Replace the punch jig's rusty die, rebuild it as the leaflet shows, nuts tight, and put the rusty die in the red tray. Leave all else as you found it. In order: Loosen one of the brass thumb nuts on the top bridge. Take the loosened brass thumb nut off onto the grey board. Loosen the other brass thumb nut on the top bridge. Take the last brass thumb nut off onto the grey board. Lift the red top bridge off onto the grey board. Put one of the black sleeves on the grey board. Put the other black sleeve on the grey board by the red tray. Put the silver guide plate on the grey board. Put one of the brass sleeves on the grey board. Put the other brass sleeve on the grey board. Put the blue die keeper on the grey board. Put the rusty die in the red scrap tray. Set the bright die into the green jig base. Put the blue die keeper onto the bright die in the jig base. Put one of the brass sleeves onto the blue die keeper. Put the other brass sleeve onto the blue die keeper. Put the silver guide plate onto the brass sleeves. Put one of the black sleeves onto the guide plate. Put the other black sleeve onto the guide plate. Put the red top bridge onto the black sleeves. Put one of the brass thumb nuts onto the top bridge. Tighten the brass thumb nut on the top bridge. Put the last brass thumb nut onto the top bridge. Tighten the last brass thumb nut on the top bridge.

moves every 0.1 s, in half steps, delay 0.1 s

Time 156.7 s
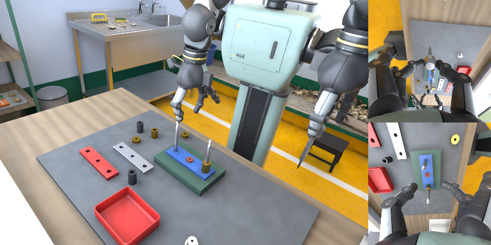C534 R518586385500600501568500573050t500465645i523602629m500533647r477603629e494498455 L574563346500600500433500426020t500521645i523422645m500483646r477422645e640484385

R559516437
R542518456
R519510479
R504502496
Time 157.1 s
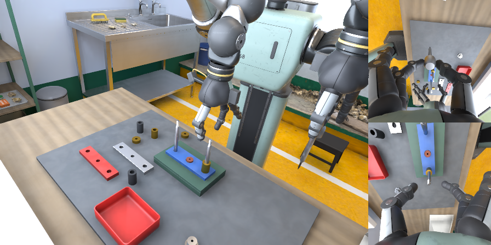C534 R528589374500600500568500574050t500465645i523602629m500533647r477603629e505502446 L574563346500600500433500426020t500521645i523422645m500483646r477422645e640484385

hold
hold
R500518504t500501500m500498500
R500540504t500505500m500495500
